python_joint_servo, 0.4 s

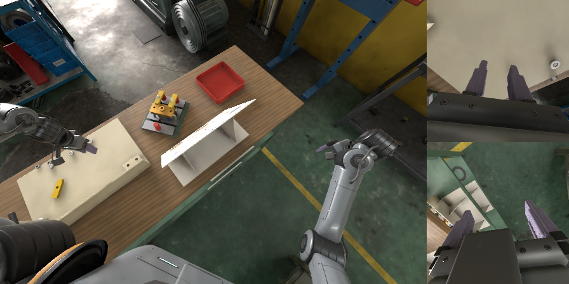R joints 25 12 0 87 28 -115 17, 542 -360 126, 0 0 -100, -74 -67 0, 94. L joints 92 107 -117 101 -66 -6 99, 220 624 88, 0 0 -100, -29 96 0, 38. Torso joints 569. Base. Camera 212 20 776, 34 13 -93, 37 -93 0
right.servo_j([0.430, 0.213, -0.009, 1.526, 0.488, -2.007, 0.303])
right.gripper.move(0.094)
left.servo_j([1.612, 1.874, -2.046, 1.765, -1.144, -0.096, 1.734])
left.gripper.move(0.038)
torso.move(0.569)
base.move(0.000, 0.000, 0.000)

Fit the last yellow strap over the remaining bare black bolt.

right.servo_j([0.429, 0.212, -0.009, 1.524, 0.489, -2.003, 0.302])
left.servo_j([1.573, 2.084, -2.057, 1.724, -1.090, -0.073, 1.522])
torso.move(0.571)
